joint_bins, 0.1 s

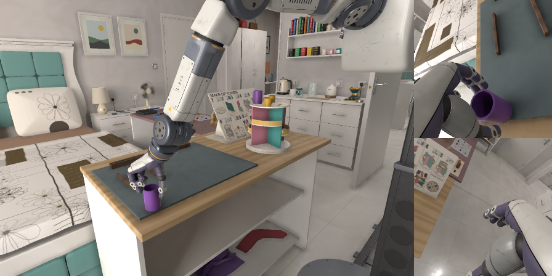R joints 108 96 -66 129 -86 92 -146, 370 -390 542, 0 0 -100, 100 0 0, 96, tips 15 -12 123, 21 106 124, 4 106 125, -13 107 122, -28 104 102. L joints 49 91 -118 75 97 12 22, 274 714 67, 0 0 -100, -86 -50 0, 59, tips 15 -10 124, 24 -84 126, 6 -84 125, -10 -41 66, -22 -39 60. Torso joints 857. Base. Camera -324 876 403, 82 -49 -29, -51 -86 -3

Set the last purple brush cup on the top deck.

128 128 128 128 128 128 128 255 128 128 128 128 128 128 128 128 128 128 128 128 128 128 128 128 128 128 128 128 128 128 137 128 123 128 128 132 128 128 133 128 128 128 128 128 128 128 128 128 128 128
